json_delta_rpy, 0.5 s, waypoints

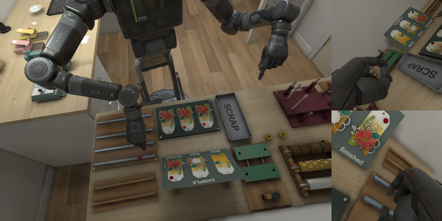R 488 -179 47, -1 0 -100, 98 -19 -1, 11, tips 17 28 106, 18 64 107, 6 43 74, -10 40 66, -22 39 59. L 392 384 162, 23 -16 -96, -80 54 -28, 0, tips 33 -78 94, 29 -110 122, 6 -40 64, -10 -38 59, -22 -38 55. Base. Camera 786 -104 747, -50 6 -86, 28 96 -9

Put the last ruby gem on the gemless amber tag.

{"right": {"position": {"x": 52.6, "y": -50.8, "z": -9.8}, "rotation": {"roll": -0.4, "pitch": -1.7, "yaw": 2.1}, "grip": 0.11, "thumb": {"thumb_x": 1.0, "thumb_y": 1.1, "thumb_z": -0.2}, "index": {"index_x": 0.0, "index_y": 0.8, "index_z": 0.0}, "middle": {"middle_x": 0.2, "middle_y": -0.1, "middle_z": 0.2}, "ring": {"ring_x": -1.0, "ring_y": 0.0, "ring_z": 0.4}, "little": {"little_x": 0.6, "little_y": 0.0, "little_z": 0.4}}, "left": {"position": {"x": 0.0, "y": -0.2, "z": 0.0}, "thumb": {"thumb_x": 0.0, "thumb_y": 0.1, "thumb_z": 0.0}, "index": {"index_x": 0.2, "index_y": 0.4, "index_z": -0.3}, "middle": {"middle_x": 0.0, "middle_y": 0.1, "middle_z": 0.2}, "ring": {"ring_x": 0.0, "ring_y": -0.1, "ring_z": 0.0}, "little": {"little_x": 0.2, "little_y": -0.1, "little_z": 0.0}}, "base": {"forward": 0.1, "left": -0.1, "turn_left": 0.0}}
